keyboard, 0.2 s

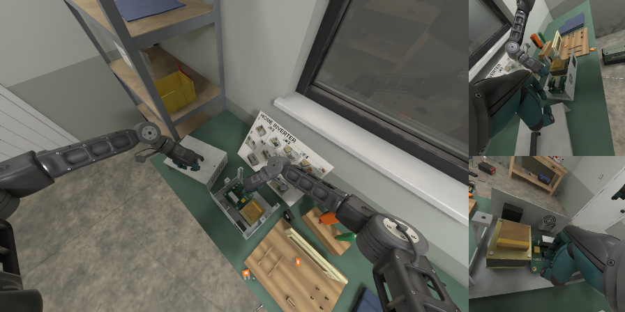R 80 743 245, 1 100 -3, -97 0 -23, 0, tips 17 36 106, 19 54 108, 7 44 66, -10 42 59. L -190 595 293, 0 100 -1, -98 0 20, 5, tips 18 -32 106, 18 -62 107, 7 -44 74, -10 -40 66. Base. Head 11 59. Camera 827, 0 86 52, 100 0 0

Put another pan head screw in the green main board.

R> f13 w1 q1 thumb 1 1 0 index 1 -1 0 middle 0 0 -2 ring 0 0 -1
